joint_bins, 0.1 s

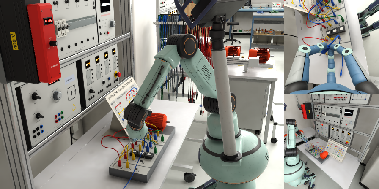R joints -58 25 105 -40 78 -53, 297 256 223, 23 -60 -76, -60 53 -60, 5, tips 0 -22 145, 5 -1 147, -5 1 148. Torso joints 219. Base. Camera -141 1335 881, 33 -87 -36, -94 -34 -3

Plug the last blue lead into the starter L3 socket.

125 137 127 122 134 111 34 128 128 128 128 128 128 128 128 128 128 128 128 128
